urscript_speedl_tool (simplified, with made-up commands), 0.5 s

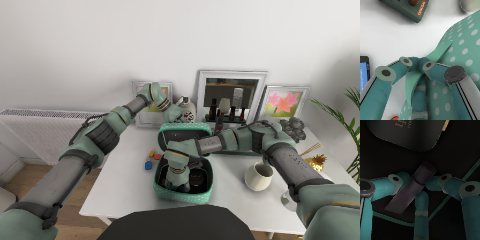R -7 617 275, 0 100 0, -17 0 -99, 20, tips 0 -23 146, 12 10 144, -12 10 144. L 34 481 481, 62 76 -17, 60 -61 -51, 0, tips 0 5 148, 5 -4 148, -9 -7 149. Base. Camera 1390, 0 66 75, 100 0 0

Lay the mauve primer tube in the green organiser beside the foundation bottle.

right: speedl(in_tool([0.004, -0.002, -0.153, 0.00, 0.00, 0.00]), a=5)
right: rq_move(246)
right: set_thumb([0.000, 0.000, 0.000])
right: set_index([0.000, 0.000, 0.000])
right: set_middle([0.000, 0.000, 0.000])
left: speedl(in_tool([0.000, 0.000, 0.000, 0.00, 0.00, 0.00]), a=5)
left: rq_move(176)
left: set_thumb([0.000, 0.000, 0.000])
left: set_index([0.000, 0.000, 0.000])
left: set_middle([0.000, 0.000, 0.000])
set_base([0.000, 0.000, 0.000])
